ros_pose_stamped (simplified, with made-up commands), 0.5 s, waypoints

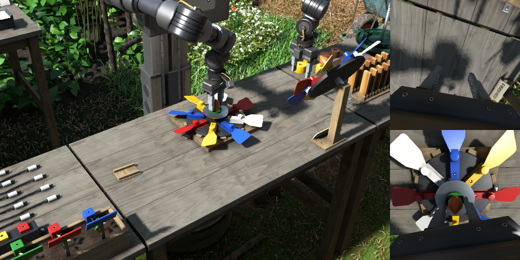R 338 -1 99, 0 0 -100, 32 -95 0, 41. L 350 400 145, 1 0 -100, 99 15 1, 64. Base. Camera 1664 -814 1119, -71 38 -59, 48 88 0
right_pose: {position: {x: 0.3384, y: -0.0014, z: 0.0992}, orientation: {x: 0.986, y: 0.164, z: 0.000, w: 0.000}}
right_gripper: {position: 0.0409}
left_pose: {position: {x: 0.3496, y: 0.4000, z: 0.1452}, orientation: {x: 0.651, y: 0.759, z: 0.002, w: 0.002}}
left_gripper: {position: 0.0644}
base: {forward: 0.0000, left: 0.0000, turn_left: 0.000}

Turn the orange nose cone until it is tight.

right_pose: {position: {x: 0.3384, y: -0.0012, z: 0.0992}, orientation: {x: 0.741, y: 0.672, z: -0.001, w: 0.001}}
left_pose: {position: {x: 0.3496, y: 0.4003, z: 0.1452}, orientation: {x: 0.651, y: 0.759, z: 0.002, w: 0.002}}
